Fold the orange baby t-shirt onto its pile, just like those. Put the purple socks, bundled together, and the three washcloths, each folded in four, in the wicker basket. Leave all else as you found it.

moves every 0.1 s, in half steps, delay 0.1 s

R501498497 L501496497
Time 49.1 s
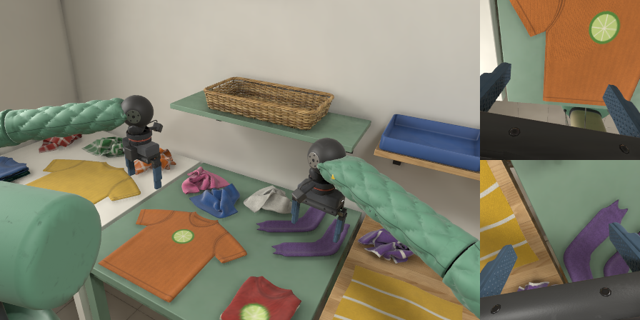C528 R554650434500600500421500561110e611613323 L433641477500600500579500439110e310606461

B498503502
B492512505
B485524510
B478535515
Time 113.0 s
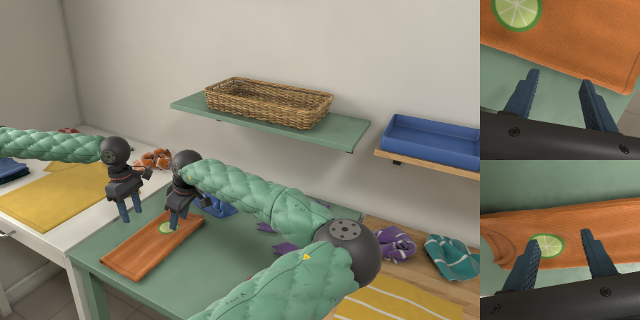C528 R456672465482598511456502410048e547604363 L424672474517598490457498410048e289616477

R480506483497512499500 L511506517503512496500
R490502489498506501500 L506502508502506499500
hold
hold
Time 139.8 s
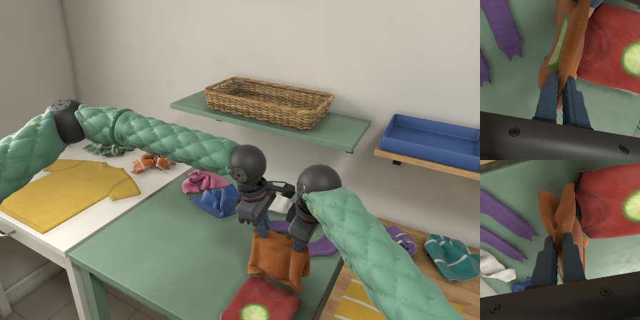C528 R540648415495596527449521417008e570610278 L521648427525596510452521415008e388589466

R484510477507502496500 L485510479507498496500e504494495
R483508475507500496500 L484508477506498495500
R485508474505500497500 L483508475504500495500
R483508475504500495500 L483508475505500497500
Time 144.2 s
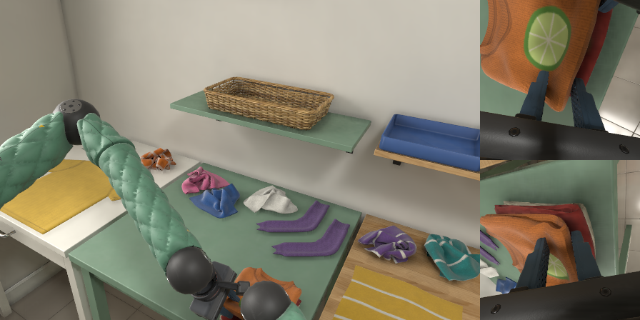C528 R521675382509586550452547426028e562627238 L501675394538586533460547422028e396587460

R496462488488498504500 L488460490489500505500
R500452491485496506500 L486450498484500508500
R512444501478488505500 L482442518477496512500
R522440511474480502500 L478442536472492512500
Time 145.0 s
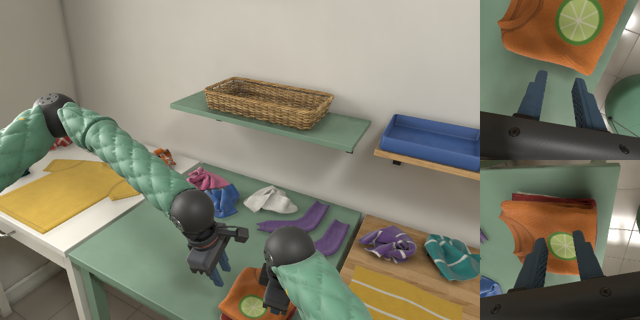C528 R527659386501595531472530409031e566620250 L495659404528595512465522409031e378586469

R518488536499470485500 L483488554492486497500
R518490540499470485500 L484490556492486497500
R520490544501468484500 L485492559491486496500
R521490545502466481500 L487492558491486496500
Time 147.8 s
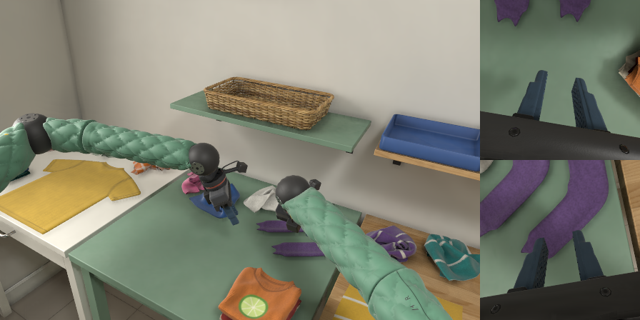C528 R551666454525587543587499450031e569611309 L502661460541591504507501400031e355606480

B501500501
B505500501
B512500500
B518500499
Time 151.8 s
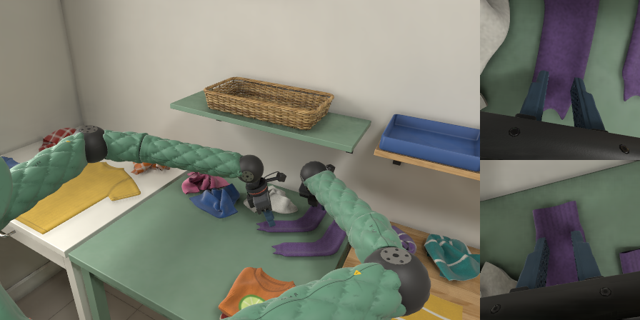C528 R578686515527585546586500449028e571620364 L533686489538592501504500400028e386621497

L501508497
R497500499
L497498499
hold
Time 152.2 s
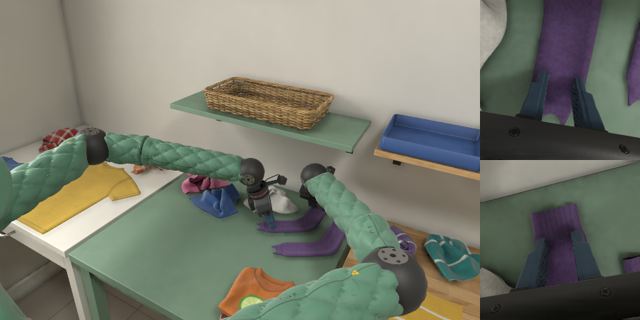C528 R578688515527585546586500449028e571621364 L534688489538592502504500400028e386622497

hold
hold
L499496498
R499496498
L499496498
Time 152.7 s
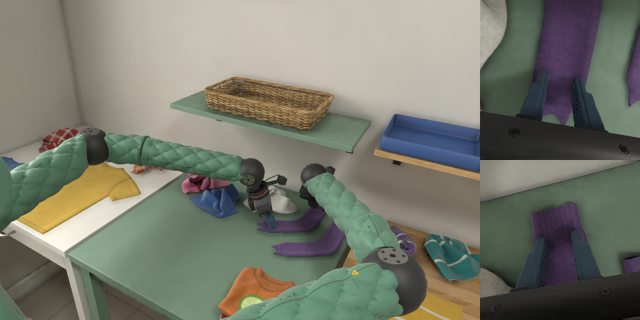C528 R578688515527585546586500449028e571621364 L534688489538592501504500400028e387622497

hold
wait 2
R498496501
R498498501 L499498498
R499502503 L500502500
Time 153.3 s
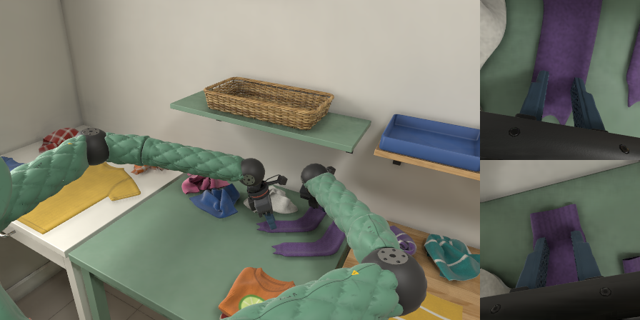C528 R579688515527585546586500449028e571621364 L534688489538592501504500400028e387622497

R499502503 L502504499
R499502503 L500502500
R500502500 L499500498
R500502500 L499500498
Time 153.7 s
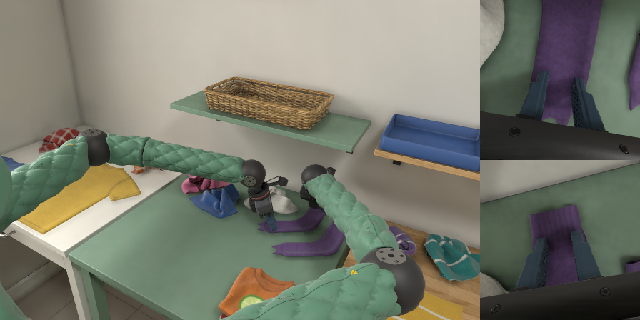C528 R579689516527585546586500449028e571622365 L535689489538592501504500400028e387623497

R501504502 L500502500
L500504500
L500504500
hold
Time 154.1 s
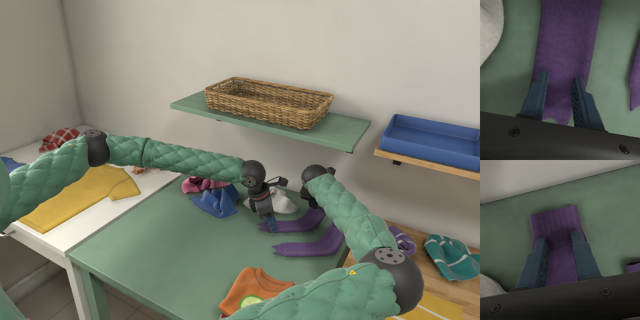C528 R579689516527585546586500449028e570622365 L535689489539592501504500400028e388624496

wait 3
R498504501500500500493 L499504498500500500493
hold
hold
R499504498500500500497 L497502499500500500497
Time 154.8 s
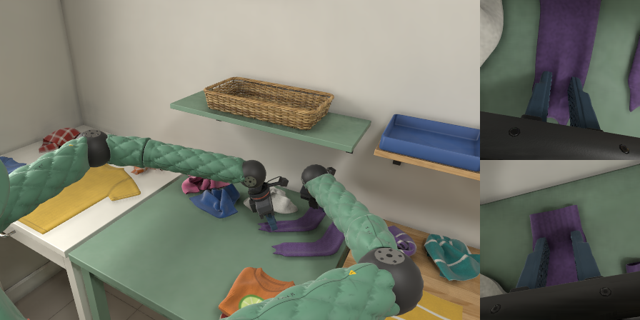C528 R579689517527585546586500449021e570623366 L535689489538592501504500400021e388624496

hold
hold
R499504498497500499495 L497502499500500500495
hold
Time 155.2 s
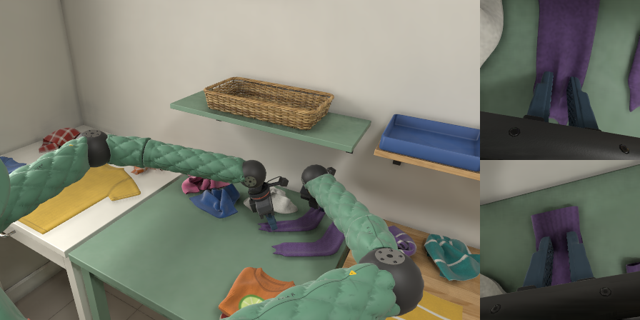C528 R579689517527584546586500449018e571623365 L535689489539592501503500400018e388624496

R497504499500500500497 L497502499500500500497
hold
R499504498500500500495 L497504499500500500495
R499504498498500501495 L497504499500500500495
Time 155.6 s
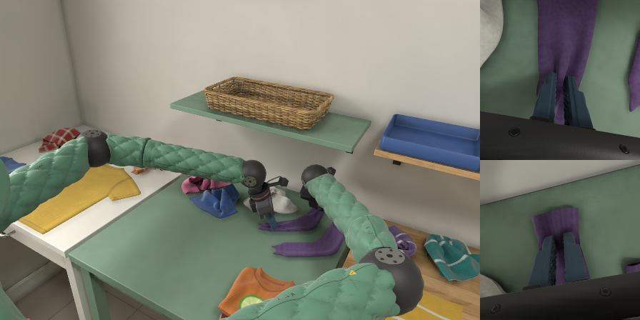C528 R579689517527584546586500449011e571623365 L535689489539592501503500400011e388624496

L497502499
R497506499
L497504499
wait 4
L497502499
hold
L497504499
R499504498
hold
hold
R499506498
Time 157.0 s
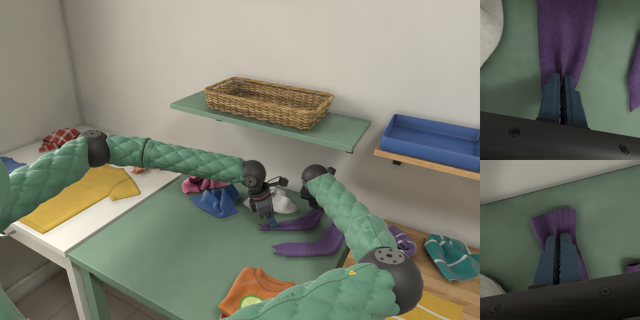C528 R579689517527585546586500450004e570623366 L535689489539592501503500400004e388624496

hold
L497502499
hold
L497504499
hold
hold
R497504499
hold
R499506498
hold
hold
L497502499
hold
L497504499
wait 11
L497502499
hold
L497504499
R499504498
hold
hold
R499506498
hold
hold
L497502499
hold
hold
hold
R499498498 L497496499
R498492496 L496488497
R497480495 L497478495
R497468490 L497468490
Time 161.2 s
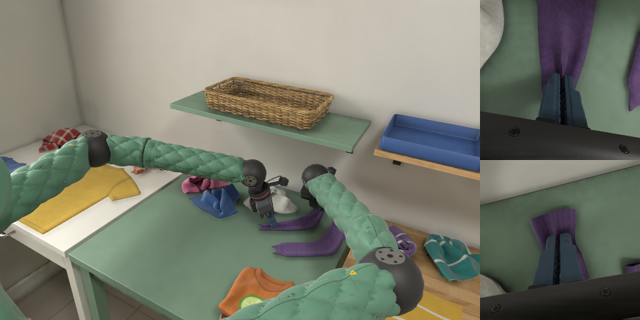C528 R579688516526585546586500449004e571622365 L535688489538592501503500400004e388623496

R497462486 L497464486
R498464483 L498466483
R503470480 L502472479
R508476476 L507478474e527494491
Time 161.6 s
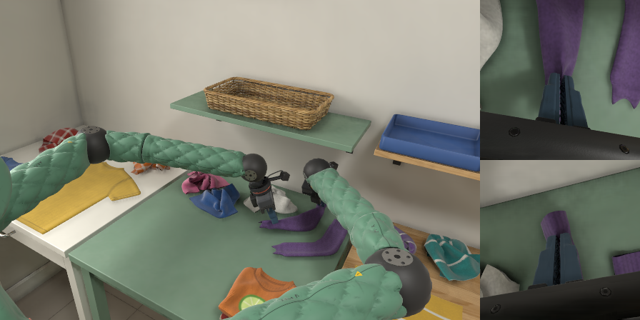C528 R579682514527585546586500449004e572620362 L535682486539592501503500400004e388621496

R511480469 L511480469
R513480464 L514478466
R516484461 L514482461
R517486462 L516486461
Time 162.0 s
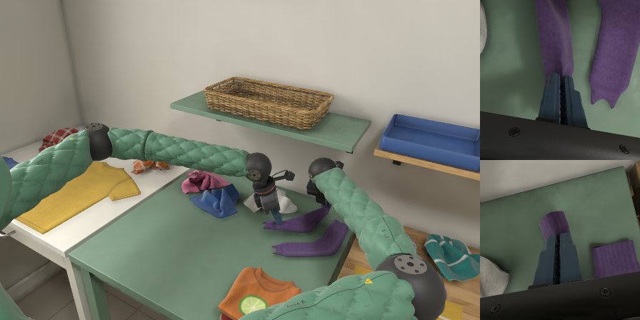C528 R583678506527585546586500449004e575618354 L539678478539592501503500400004e392617494

R515492463 L515492463
R513494464 L514496466
R513496464 L511498465
R510498463 L512500462e531506486
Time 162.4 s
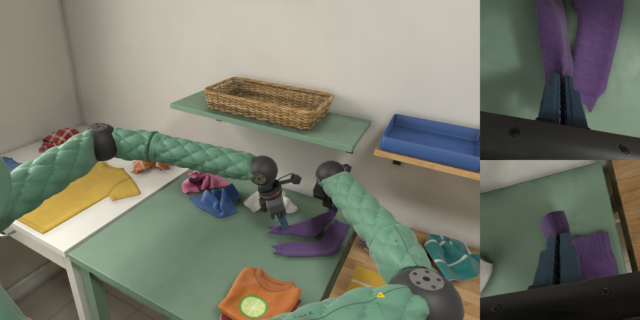C528 R586677499527585546586500449004e577618348 L542677472538592501503500400004e395616493

R510500463e505504484 L510500463
R511500465 L510500463
R510498468 L510500466
R508502471 L508502471
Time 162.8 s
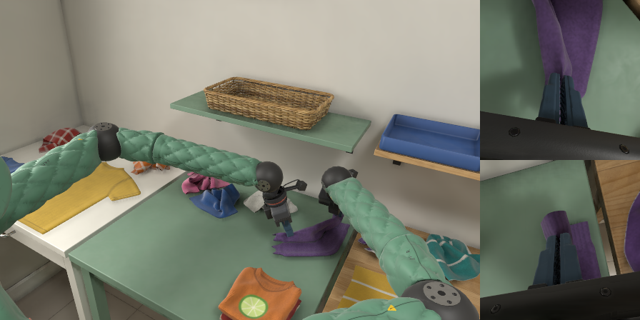C528 R589678492527585546586500449004e579617341 L545678464538592501503500400004e400615491

R505502479 L505502479
R503500485 L503502485
R500498491 L500500491
hold
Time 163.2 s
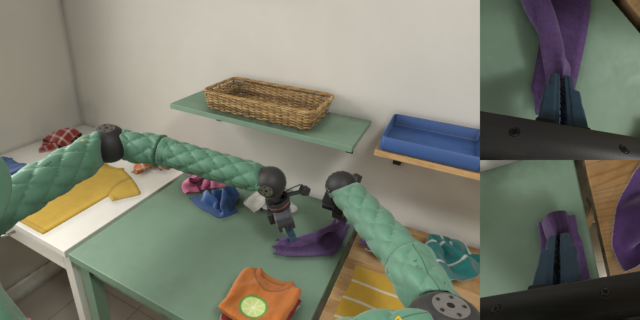C528 R591679487527585546586500449004e580618336 L547679460538592501503500400004e403616490

hold
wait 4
R496490497501500497500 L496492497
R495484496503500496500 L497484495
R496476493505500497500 L496476493
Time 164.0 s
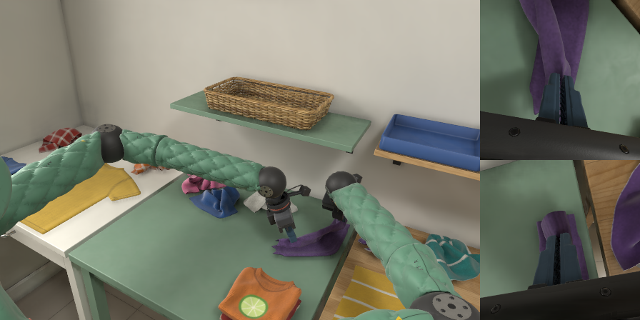C528 R591678487527584546586500449004e580618335 L547678460538592501503500400004e403615489

R497472490507500496500 L497472490
R500470487507500496500 L498470487
R499470485507500496500 L499470485
R500474482507500496500 L500474482
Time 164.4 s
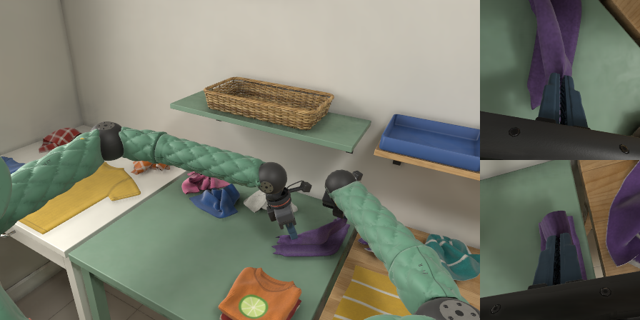C528 R591673485529581550586500449004e581617330 L547673457538592501503500400004e403613489

R502480481507500496500 L502480481e520498490
R502486479505498497500 L502486479e521500489
R503490476505498497500 L505490475e521504489
R507492470504500495500 L507492470e525506487
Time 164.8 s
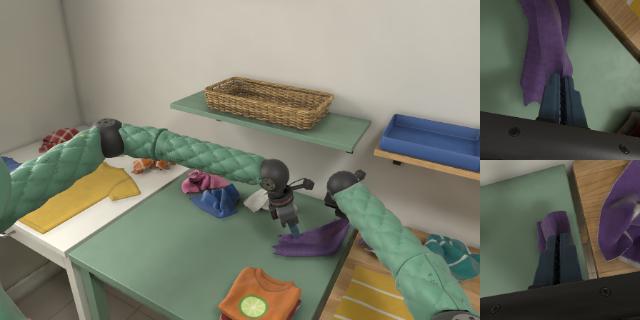C528 R592670481531578554587500450004e582618324 L547670453538592501503500400004e405610488

R510494468 L510492466
R510494472502500499500 L510494470
R507496478502500499500e501500488 L507498478
R502506490e500504504 L502506490
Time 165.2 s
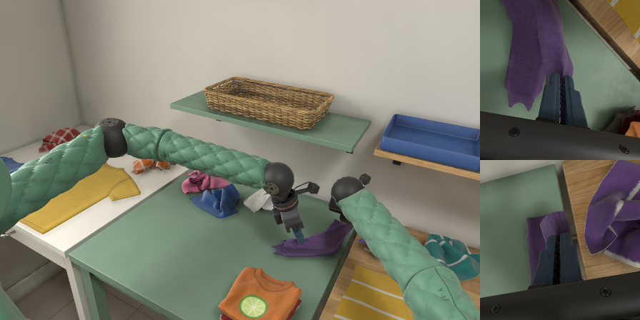C528 R594669475532577556587500450004e582618317 L550669447538592501503500400004e409610485

R500514500500500500500e500512513 L497514499
R497524504498500501500e499512521 L498524505
R498528505496500502500 L499530507
R496524509 L496526509
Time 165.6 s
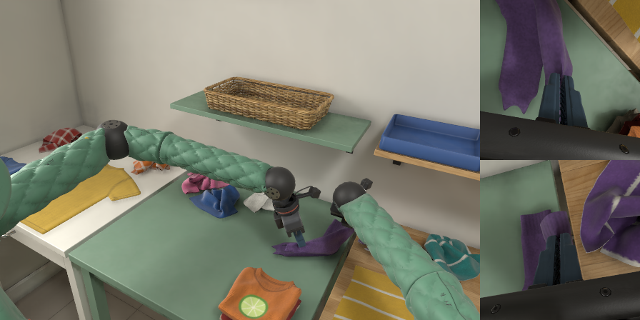C528 R594673475532577555587500450004e582619318 L550673447538592501503500400004e409611486

R495520512496500502500 L493520513
R490518516496500502500 L492516515
R490516521495500503500 L490516521
R491516522495500503500 L489516523
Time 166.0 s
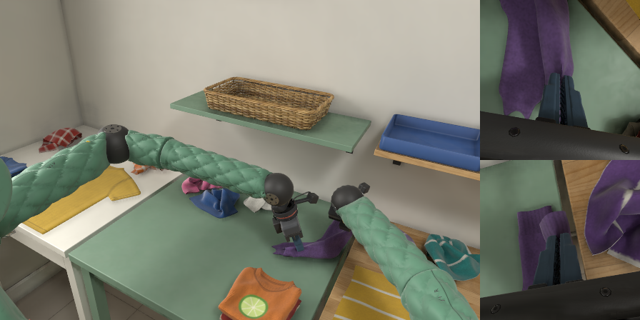C528 R594679478531579553587500450004e582620324 L550679450538592501503500400004e407616487

R489514523495500503500 L489516523e499518503
R490514521496500502500 L490514521
R489512522496500502500 L490514521
R490514521495500503500 L490516521502502499500
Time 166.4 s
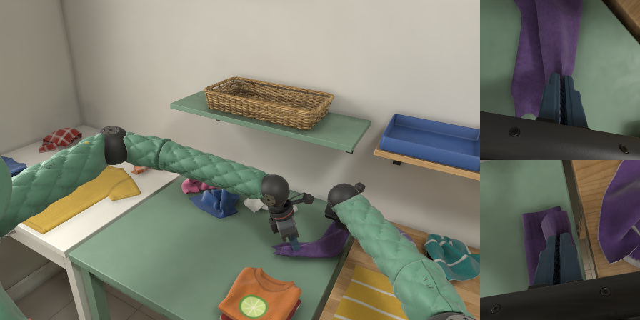C528 R592683483529581550587500450004e581621330 L548683455538592501503500400004e405617488

R490514521495500503500 L489514523
R489512519496500502500 L490510521
R490508516496500502500 L490508516
R493504513 L492506511
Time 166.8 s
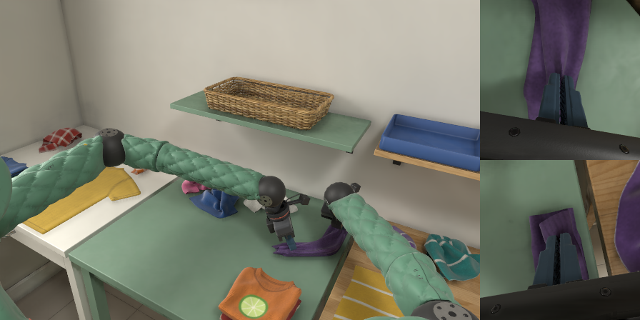C528 R591686487527584547587500450004e580621336 L547686460539592501503501400004e403620490

R493502508 L495504507
hold
hold
R497496499 L497496499
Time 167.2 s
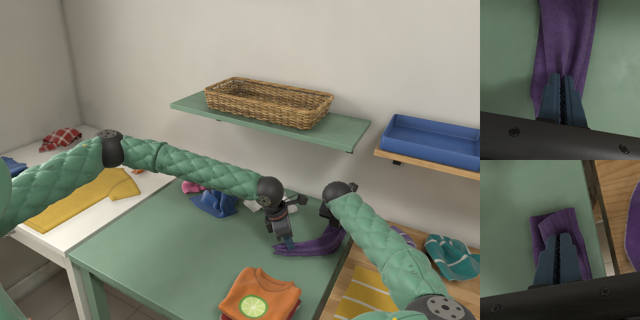C528 R590687489527584547587500450004e580622337 L546687461539592502503501400004e402620490

hold
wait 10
R497496499498500501527 L497496499500500500526
hold
hold
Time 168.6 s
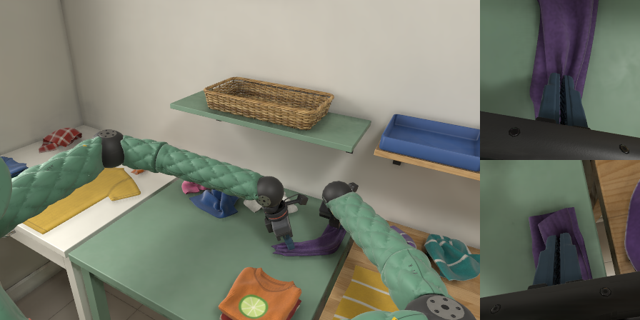C528 R590687489526585546587500450022e580622338 L546687461539592501503501400005e402620490

hold
hold
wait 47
R495486494 L495488498
R494474488502502499503 L492478497
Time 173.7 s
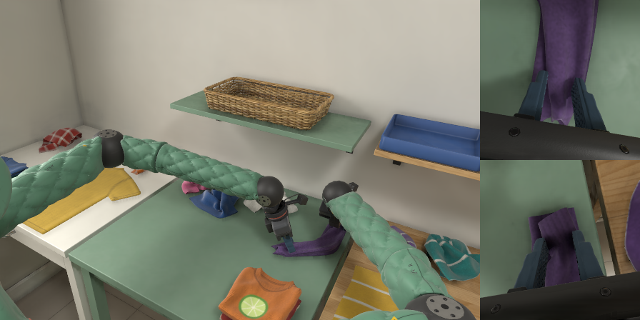C528 R590687489526585546587500450031e580622338 L546687461539592501503501400030e402620490

R490460480 L487468496499498498500
R485456476500502500507 L480460497e496488502
R483466475497500499500 L474458498498498501500
R481480472495496498506 L470460498498496501503
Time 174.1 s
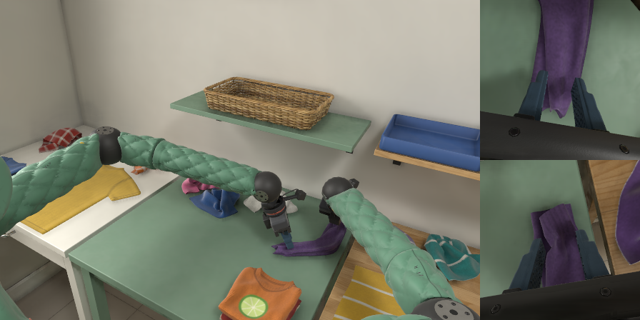C528 R588681485527584546586500449038e581619334 L544682461539592501503500400030e400617491

R481492472490490498500 L462468501497492504500
R480492474487484497505 L457468504498490505507
R479492477483478497500 L452470507497488508500
R478494475479474498504 L446474505496486509500e482486505
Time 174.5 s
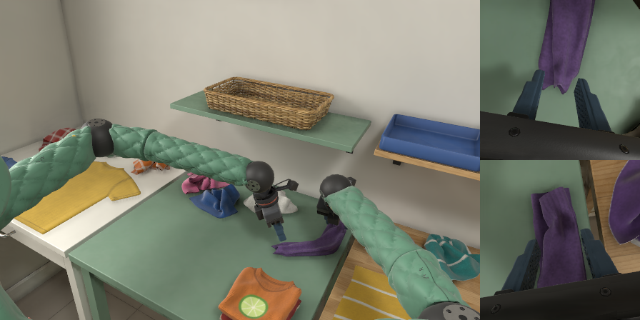C528 R584679479525587542590495457048e581617330 L535674461536593502510499400037e392611494

R479496477476470497500e495488521 L444478509496484509500e476482506
R480496479476468497503 L444478509498484510503
R481492480477470498500 L445478510498486510500
R483498480479472499500 L446480508497486508500
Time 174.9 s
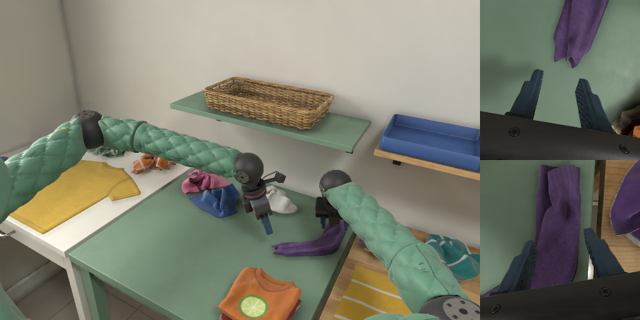C528 R580678474519593531597487480055e580614331 L524670463529595504521498402040e385606495

R485498483482474500500 L447482507496486506500
R485498483483474502500 L447482507498488505500
R486496485485474501500 L447484507498488505500e471488506
R486498485485474501503 L447484507499488507500
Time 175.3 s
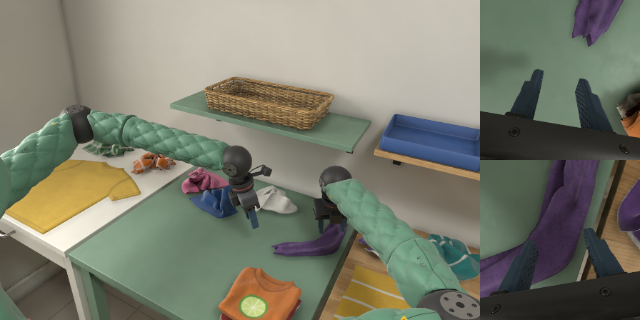C528 R577679471513597522599487501055e580613333 L513667465525597505531497405040e376602497

R486498485485474501500 L447482507499488507500
R486500485486476503504 L447486507498490505500
R486500487486474503500 L446486508498490505500
R487500488486474503500 L446486508498488505500
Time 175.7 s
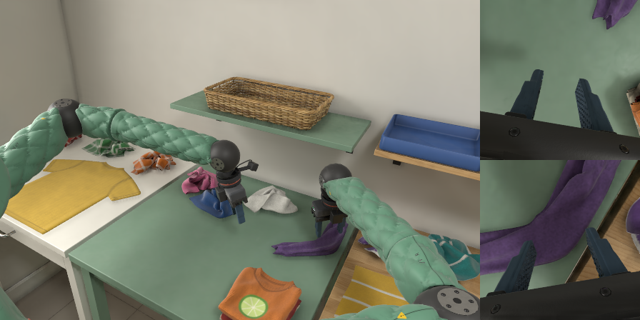C528 R575679468508599513597489522059e580613334 L502664467520598506539498408040e368599498

R490500489487474505500 L447486507500488504500
R490502489488474506500e494502528 L446488508500490504500e466494504
R490502489488476504500 L451490505499492503500e471498504
R492500493490480503500 L458492506499492503500e475500504
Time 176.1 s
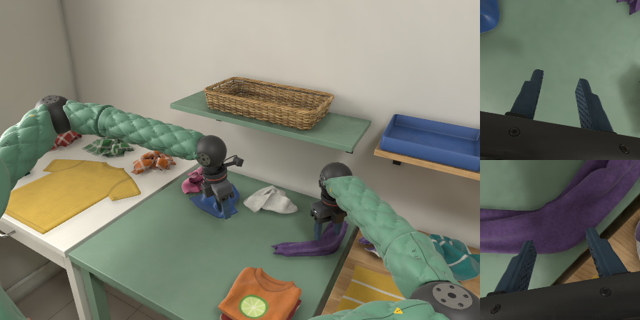C528 R573680466503600506592495539059e579613336 L492662468517598507545499411040e361597499

R493500495493484504500 L466494504499494503500
R495500496495488503500 L477496503499496503500
R496498497 L488496499
hold
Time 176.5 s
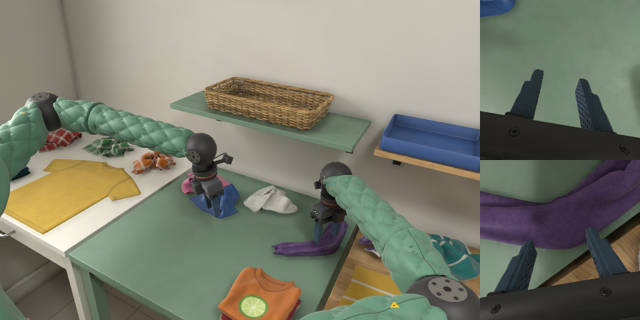C528 R572681465500600500586500551059e579612338 L485661470515599507550499413040e355596500

hold
R496502500
R496508500
R497512499
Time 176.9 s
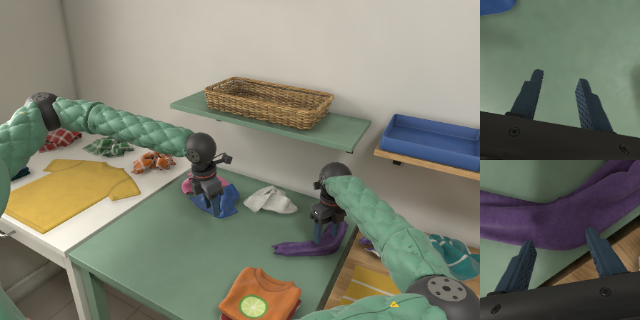C528 R572682465500600500586500551059e579613339 L485661469514599507550499413040e355596500

R497512499
R495512498
R495512498500498500500
R497510499
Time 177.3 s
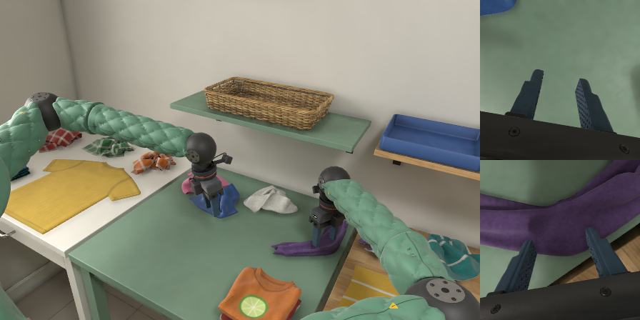C528 R572685465500600500586500551059e579614339 L485661469514599507550499413040e355596500

R497510499
hold
hold
R497496499
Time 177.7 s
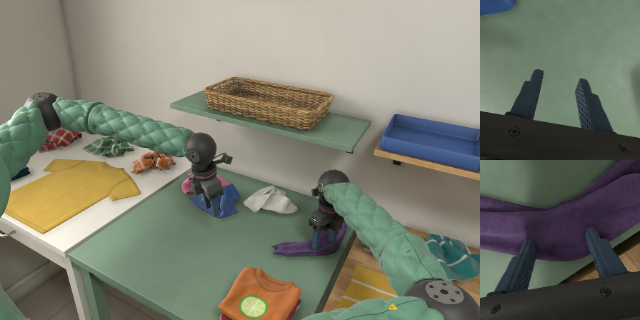C528 R571687465500600500586500551059e579615339 L485661469514599507550499413040e355596500

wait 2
R497498499
R497502499
R497504499
R497504499
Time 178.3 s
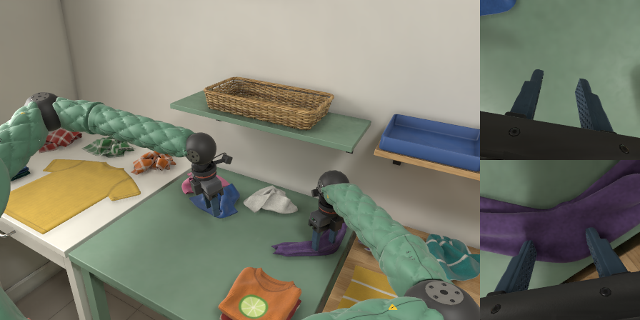C528 R571688465500600500586500551059e579616339 L485661469514599507550499413040e355596500

R497502499
R497502499
R497504499
R497504499
